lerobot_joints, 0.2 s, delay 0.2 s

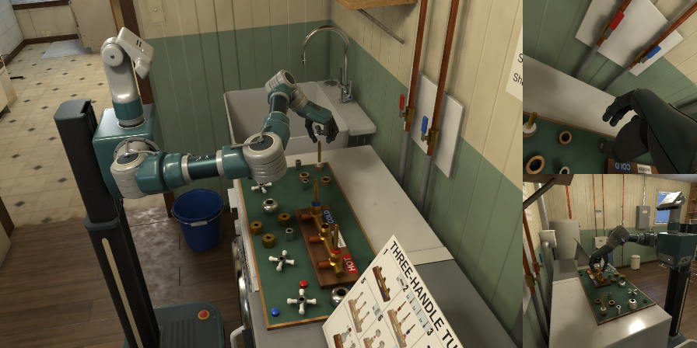R joints 98 15 -83 91 -125 98 -96, 607 49 204, 8 -2 -100, 97 -25 8, 26, tips 15 26 124, 24 67 125, 6 67 125, -10 40 66, -21 39 59. Torso joints 639. Base. Camera 296 -1163 903, 8 83 -55, 99 -13 -6
{"j1.pos": 97.8, "j2.pos": 15.3, "j3.pos": -82.6, "j4.pos": 90.7, "j5.pos": -124.7, "j6.pos": 97.6, "j7.pos": -95.7, "grip.pos": 27, "thumb_x.pos": 15.2, "thumb_y.pos": 26.3, "thumb_z.pos": 124.3, "index_x.pos": 23.7, "index_y.pos": 67.2, "index_z.pos": 125.0, "middle_x.pos": 6.4, "middle_y.pos": 67.4, "middle_z.pos": 125.3, "ring_x.pos": -10.1, "ring_y.pos": 40.4, "ring_z.pos": 65.9, "little_x.pos": -21.1, "little_y.pos": 39.2, "little_z.pos": 59.1, "t1.pos": 638.7, "forward.pos": 0.0, "left.pos": 0.0, "turn_left.pos": 0.0}

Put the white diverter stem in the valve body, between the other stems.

{"j1.pos": 96.4, "j2.pos": 1.2, "j3.pos": -85.5, "j4.pos": 76.2, "j5.pos": -126.7, "j6.pos": 93.5, "j7.pos": -95.5, "grip.pos": 27, "thumb_x.pos": 15.3, "thumb_y.pos": 26.8, "thumb_z.pos": 124.3, "index_x.pos": 23.9, "index_y.pos": 66.4, "index_z.pos": 125.0, "middle_x.pos": 6.3, "middle_y.pos": 66.6, "middle_z.pos": 125.7, "ring_x.pos": -10.2, "ring_y.pos": 40.4, "ring_z.pos": 65.3, "little_x.pos": -21.6, "little_y.pos": 39.5, "little_z.pos": 58.8, "t1.pos": 638.7, "forward.pos": 0.0, "left.pos": 0.0, "turn_left.pos": 0.0}
